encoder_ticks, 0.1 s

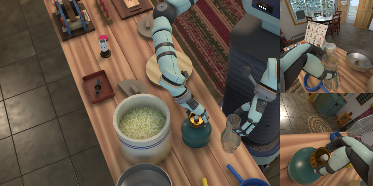R joints 78 33 -68 68 125 -69 -33, 558 -4 131, 0 0 -100, -4 100 0, 50, tips 13 5 105, 18 69 105, 3 68 105. L joints 52 24 -10 114 148 128 -143, 594 164 314, 41 -49 -77, -76 -65 1, 36, tips 12 -14 105, 18 -63 105, 3 -62 105. Torso joints 242. Base. Camera 1182 441 1367, -38 -45 -81, -66 74 -10
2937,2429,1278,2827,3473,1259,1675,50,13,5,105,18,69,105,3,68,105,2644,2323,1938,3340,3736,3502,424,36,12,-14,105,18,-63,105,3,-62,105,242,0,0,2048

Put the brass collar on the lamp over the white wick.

2961,2493,1191,2964,3259,1453,2001,35,14,22,104,17,58,104,3,62,104,2645,2324,1939,3340,3736,3502,424,21,13,-25,103,18,-56,104,4,-58,104,242,0,0,2048
